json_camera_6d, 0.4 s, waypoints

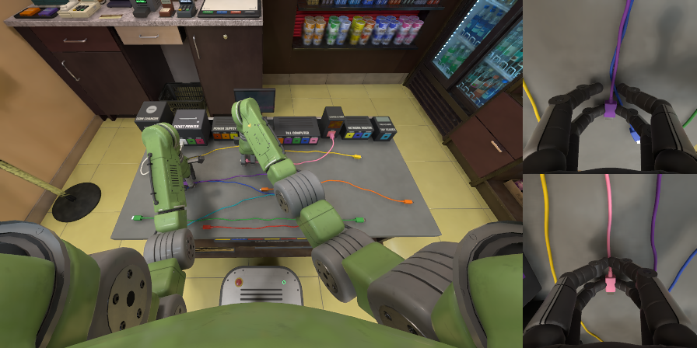R -50 -59 805, -1 53 85, -7 85 -53, 0, tips 18 -6 147, 18 4 147, -18 13 146, -18 -12 146. L -287 32 749, -1 53 85, 25 82 -51, 19, tips 18 18 146, 18 -18 146, -18 -13 145, -18 15 145. Base. Head 0 58. Camera 668, 0 -53 -85
{"right": {"position": [-0.050, -0.059, 0.805], "rotation": [0.998, 0.065, -0.023, -0.067, 0.847, -0.528], "gripper": 0.000, "thumb": [0.018, -0.006, 0.147], "index": [0.018, 0.004, 0.147], "middle": [-0.018, 0.013, 0.146], "ring": [-0.018, -0.012, 0.146]}, "left": {"position": [-0.287, 0.032, 0.749], "rotation": [0.967, -0.211, 0.143, 0.255, 0.822, -0.510], "gripper": 0.019, "thumb": [0.018, 0.018, 0.146], "index": [0.018, -0.018, 0.146], "middle": [-0.018, -0.013, 0.145], "ring": [-0.018, 0.015, 0.145]}, "base": [0.000, 0.000, 0.000], "head": [0.000, 1.012]}

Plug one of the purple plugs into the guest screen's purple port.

{"right": {"position": [-0.044, -0.065, 0.796], "rotation": [0.995, 0.092, -0.042, -0.100, 0.843, -0.528], "gripper": 0.000, "thumb": [0.018, 0.026, 0.125], "index": [0.018, -0.038, 0.112], "middle": [-0.018, -0.029, 0.117], "ring": [-0.018, 0.029, 0.117]}, "left": {"position": [-0.281, 0.021, 0.740], "rotation": [0.976, -0.179, 0.122, 0.217, 0.828, -0.517], "gripper": 0.021, "thumb": [0.019, 0.018, 0.146], "index": [0.018, -0.019, 0.147], "middle": [-0.018, 0.027, 0.117], "ring": [-0.018, -0.026, 0.118]}, "base": [0.000, 0.000, 0.000], "head": [-0.003, 1.011]}
